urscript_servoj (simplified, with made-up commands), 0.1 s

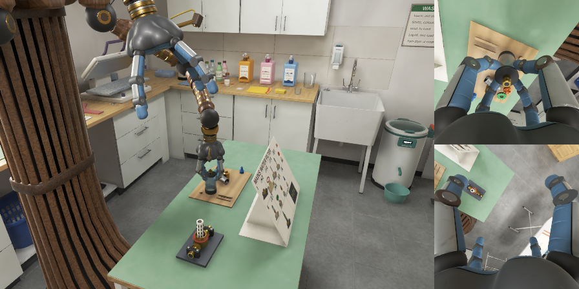R joints 60 108 -86 113 90 -76 155, 713 -291 647, 34 -3 -94, -16 -99 -3, 195, tips 0 -110 179, 109 0 179, 0 109 179, -109 0 179. L joints 53 60 -115 95 56 -71 121, 591 223 114, 0 0 -100, -42 -91 0, 47, tips 0 33 179, 33 0 179, 0 -34 179, -34 0 179. Torso joints 674. Base. Camera 1048 -891 847, -32 84 -43, 94 35 0
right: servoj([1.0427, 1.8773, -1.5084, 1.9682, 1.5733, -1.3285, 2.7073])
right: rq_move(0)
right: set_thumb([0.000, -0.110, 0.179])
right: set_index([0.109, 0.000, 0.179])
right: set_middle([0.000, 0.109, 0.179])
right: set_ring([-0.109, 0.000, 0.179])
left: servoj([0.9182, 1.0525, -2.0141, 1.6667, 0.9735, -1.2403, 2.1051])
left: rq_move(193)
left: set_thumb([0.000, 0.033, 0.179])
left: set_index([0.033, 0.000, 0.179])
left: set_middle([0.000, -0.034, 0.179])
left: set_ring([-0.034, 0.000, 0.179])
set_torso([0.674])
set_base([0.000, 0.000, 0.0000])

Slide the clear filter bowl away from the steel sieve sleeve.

right: servoj([1.0431, 1.8776, -1.5080, 1.9692, 1.5732, -1.3283, 2.7080])
left: servoj([0.9003, 1.0357, -2.0150, 1.6575, 0.9599, -1.2378, 2.1205])
left: rq_move(212)
left: set_thumb([0.000, 0.019, 0.172])
left: set_index([0.011, 0.000, 0.169])
left: set_middle([0.000, -0.012, 0.169])
left: set_ring([-0.013, 0.000, 0.169])
set_base([0.000, 0.000, 0.0004])
